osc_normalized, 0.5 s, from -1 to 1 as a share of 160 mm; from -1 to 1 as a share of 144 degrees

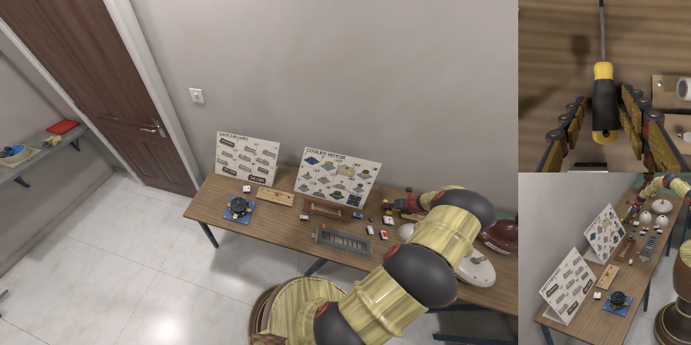R 614 -547 27, 42 -6 -91, -14 -99 0, 45. Base. Camera 55 190 959, 64 5 -77, 7 -100 0

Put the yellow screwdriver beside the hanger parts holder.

[-0.015, 0.005, 0.300, 0.000, 0.002, 0.007, 0.49, 0.000, 0.000, 0.000]
